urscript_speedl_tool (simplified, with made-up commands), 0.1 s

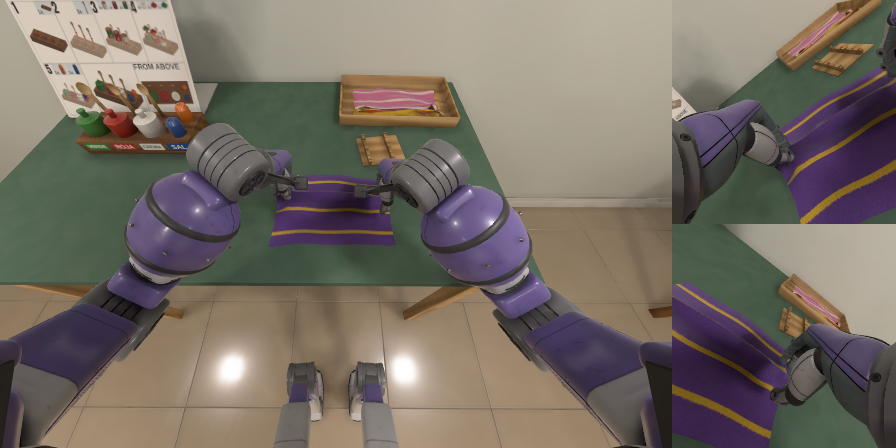R 105 408 301, 0 100 2, 4 -2 100, 42, tips 14 19 125, 21 75 126, 4 76 125, -13 76 121. L -108 392 308, 0 100 2, -4 2 -100, 0, tips 16 -40 125, 19 -53 126, 5 -49 126, -13 -47 122. Base. Head 0 60. Camera 451, 0 87 50, 100 0 0

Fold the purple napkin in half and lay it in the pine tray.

right: speedl(in_tool([0.002, 0.029, -0.036, 0.17, 0.00, 0.09]), a=5)
right: rq_move(142)
right: set_thumb([0.000, 0.000, 0.000])
right: set_index([0.000, 0.000, 0.000])
right: set_middle([0.000, 0.000, 0.000])
right: set_ring([0.000, 0.000, 0.000])
left: speedl(in_tool([0.000, 0.000, 0.000, 0.00, 0.00, 0.00]), a=5)
left: rq_move(254)
left: set_thumb([0.000, 0.000, 0.000])
left: set_index([0.000, 0.000, 0.000])
left: set_middle([0.000, 0.000, 0.000])
left: set_ring([0.000, 0.000, 0.000])
set_base([0.000, 0.000, 0.00])
set_head([0.00, 0.00])
